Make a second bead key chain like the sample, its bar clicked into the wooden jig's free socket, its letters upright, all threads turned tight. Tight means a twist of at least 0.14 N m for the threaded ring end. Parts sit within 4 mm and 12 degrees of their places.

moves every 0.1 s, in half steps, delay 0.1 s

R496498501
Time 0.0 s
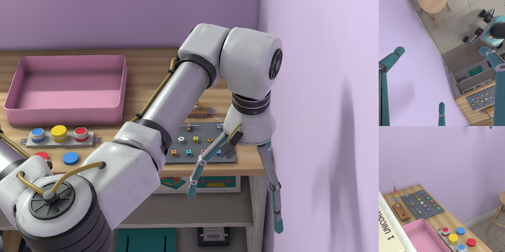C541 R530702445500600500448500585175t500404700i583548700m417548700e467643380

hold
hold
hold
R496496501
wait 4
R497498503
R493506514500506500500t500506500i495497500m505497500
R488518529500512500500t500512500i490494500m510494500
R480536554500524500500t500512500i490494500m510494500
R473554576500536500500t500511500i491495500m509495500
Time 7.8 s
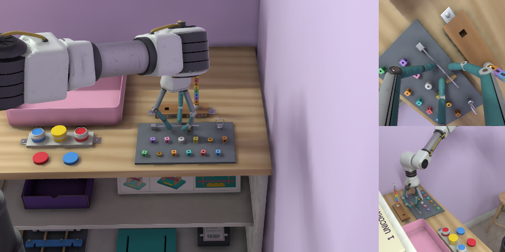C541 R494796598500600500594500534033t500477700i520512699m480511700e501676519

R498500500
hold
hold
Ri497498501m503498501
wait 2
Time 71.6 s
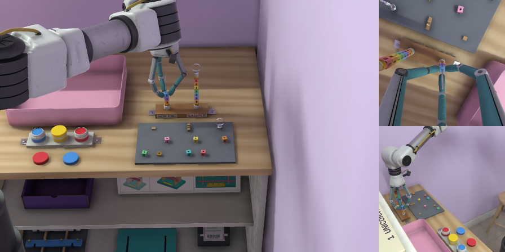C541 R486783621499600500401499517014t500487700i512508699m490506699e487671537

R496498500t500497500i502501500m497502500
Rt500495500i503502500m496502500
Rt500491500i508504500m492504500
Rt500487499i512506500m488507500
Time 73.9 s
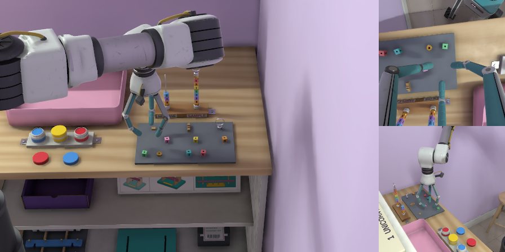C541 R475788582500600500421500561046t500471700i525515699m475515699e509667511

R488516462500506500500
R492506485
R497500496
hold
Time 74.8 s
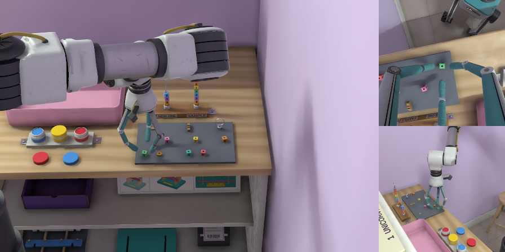C541 R472792573500600500425500566035t500477700i521512699m478513700e510670506

R498520500t500504500i496498500m505497500
R498514500i499500500m501499500
Rt500504499i498499499m502499499
Rt500501500i498499500m502499500
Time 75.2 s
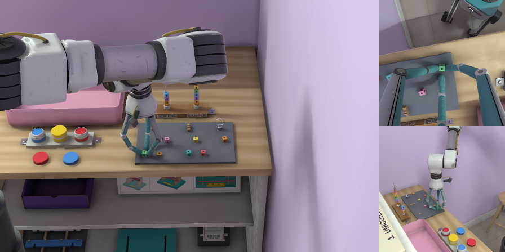C541 R472796573500600500424500565017t500486700i513508699m487508700e509672507

Rt500502499i497498499m503498499
hold
Rt500503499m502499499
hold
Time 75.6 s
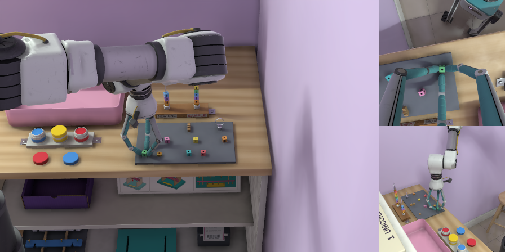C541 R472797573500600500424500565013t500487699i512507699m490506699e509672507

R498496500
R500482504500498500500
R501464512500494500500
R508440535500486500500
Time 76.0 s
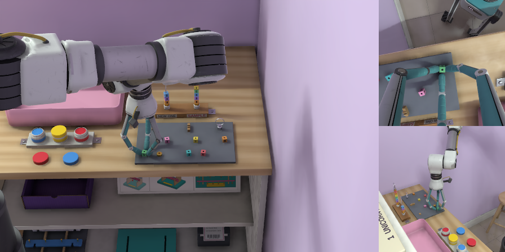C541 R472796573500600500424500565012t500488699i512508699m490506698e509672507

R515424560500476500500
R520412585498466500500e486440549
R524406602498460498500e479436558
R525404608498458498500e473442561
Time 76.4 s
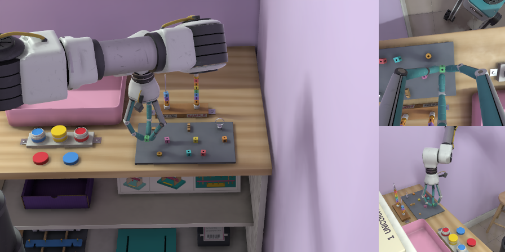C541 R475786581500600500417499556012t500488699i512508699m490506698e509666510

R525402610500458500500e471450557
R525400612500456500500e465456560
R527404612500458500500e461462560
R527416614500462498500i499497499
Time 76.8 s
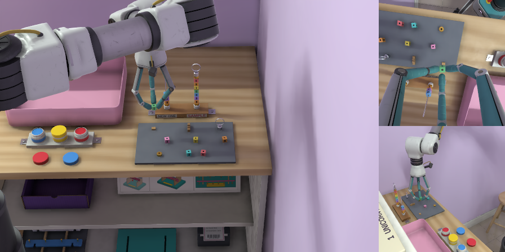C541 R479772598500600500407500536012t500488699i512508699m490506698e504657520

R527436612500470500500
R523460595
R517482575502490500500
R509494545
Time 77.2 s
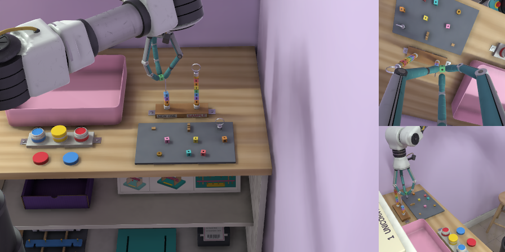C541 R484760615500600499402500519013t500488699i512507699m490506698e497654531

hold
hold
hold
hold
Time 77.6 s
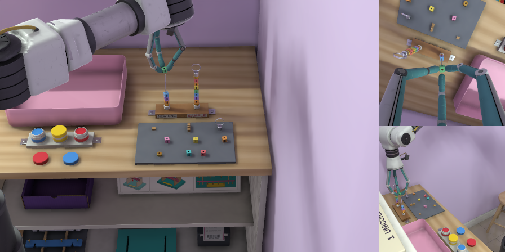C541 R485760621500600500401500517013t500488699i512507699m490506698e493656534

R498500500500502498500
R498502500498504500500
R498504498498506500500
R498504498498506500500
R498506498498506500500
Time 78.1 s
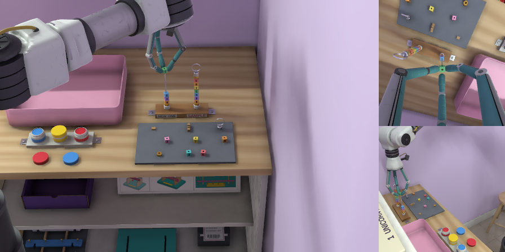C541 R485761621500600500402500519013t500488699i512507699m490506698e493656535

R498510500
R498520500
R498532500
R498560500e480536514
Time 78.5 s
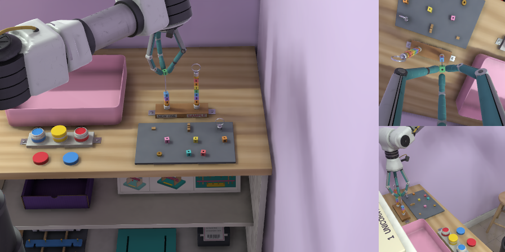C541 R486762621500600499402500521013t500488699i512507699m490506698e492658535

R498582498
R498586500
R496574498
R496546500
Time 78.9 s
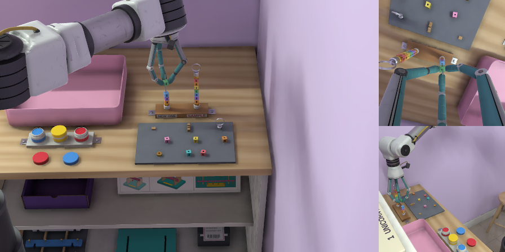C541 R486773621499600499402500521013t500488699i512507699m490506698e489664537

hold
hold
hold
hold
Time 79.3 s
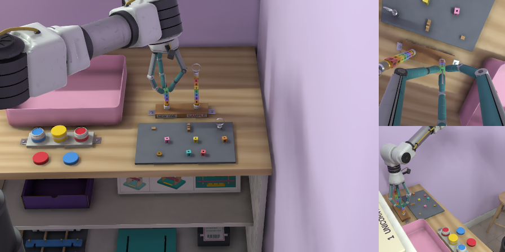C541 R486779621500600499402500521012t500488699i512507699m490506698e487668538

Rt500501500i499499500
Rt500501500i500500501
R498500500t500499500i501500500m499501500
Rt500498500i502501500m498501500
Rt500497500i502501499m497502500
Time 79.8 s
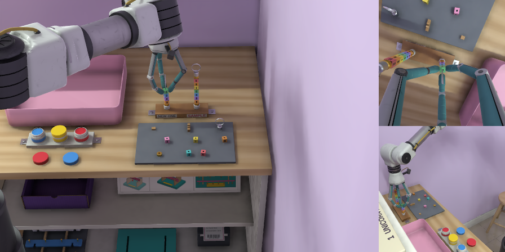C541 R486779621500600499402500521013t500488699i513508700m490506698e487668538

Rt500497500i503501500m497502500
Rt500491500i507504500m492505500
Rt500487500i511506501m488507501
Rt500489500i508505500
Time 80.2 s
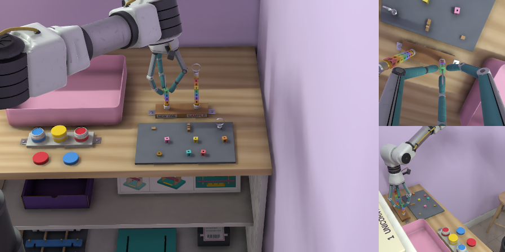C541 R486780621500600499402500521023t500482699i517510699m486509698e487669538

Rm494503501
hold
Rm499500500
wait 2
R498488498
R504468497502500498500
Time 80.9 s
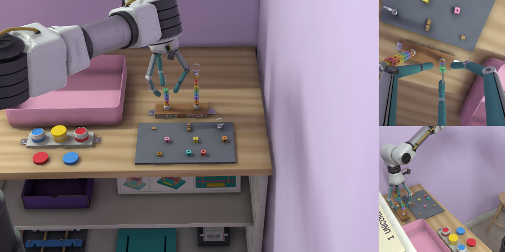C541 R486780621500600499402500521044t500471699i525514699m476514699e487668538

R517464480502506498500
R534482450502512500500e552472456
R545512413500522500500e569486430
R540540382500530500500e577496412
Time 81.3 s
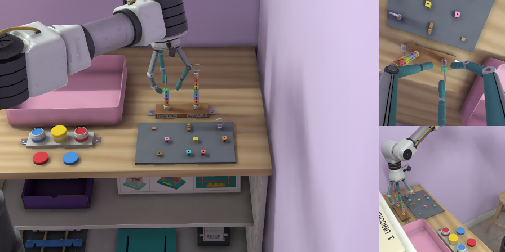C541 R488776619500600500403500523044t500471699i525514699m475514699e491665534

R546556370500534500500e574508406
R565554379500534500500e563512411
R585548399500534500500e550516419
R598540421500532500500e536518436
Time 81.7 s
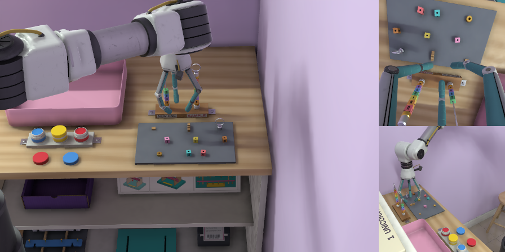C541 R496783601501600500408500539044t500471699i525514699m475514699e503665520

R576534437500526502500
R534530452500518500500
R498524464
hold
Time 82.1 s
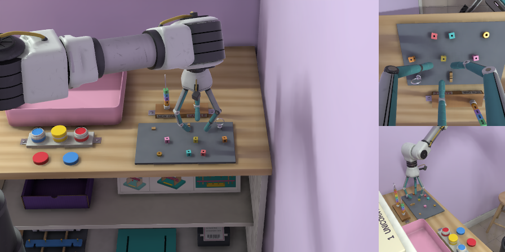C541 R509789589500600500415500553044t500471699i525514699m475514699e508667511

R489506491
hold
hold
hold
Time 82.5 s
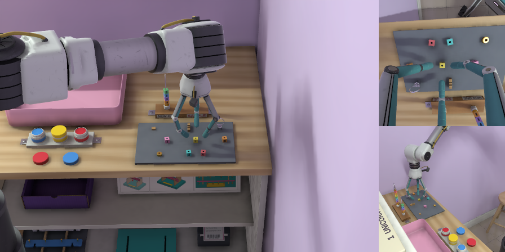C541 R508792587500600500416500554044t500471699i525514699m475514699e509668510

hold
R498506500t500505500i496497500m505497500
R498514500500502500500t500511500i491495500m510494500
R498522500t500511500i491494500m510494500
R498524500t500510500i491495500m504498500
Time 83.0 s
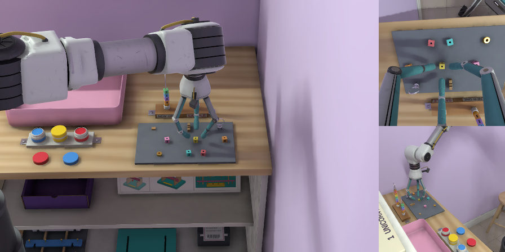C541 R508793587500600500416500554029t500479699i519511699m482510700e509669510

R498520500500502500500t500504500i497498500m504498500
R496514498t500503500i497498500m503498500
Rm504498499
Rm502499500
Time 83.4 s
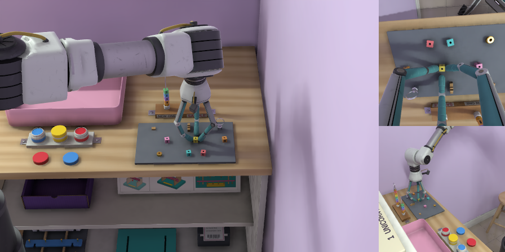C541 R508797587500600500417500555016t500486699i513507699m487507699e508671511

Rt500502499i498499499m502499499
R498498500
hold
Rt500501500m501499500
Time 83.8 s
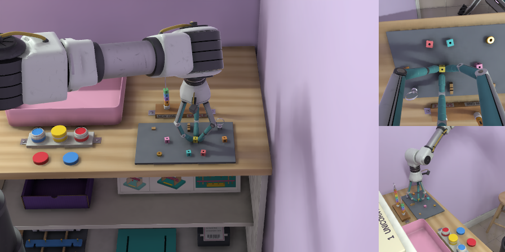C541 R508797587500600500417500555013t500487699i512508699m490506698e508671511

R496494502i499498500
R496478503500498500500
R491458511500494500500e503474504
R478430532500486500500
R462410552500476500500
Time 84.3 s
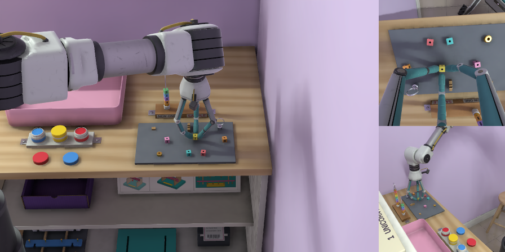C541 R507793588500600500416500554013t500487699i512507699m490505699e508670511

R447394574500466500500
R439386585498462500500
R437380591498460500500e466444562
R436382593500458500500
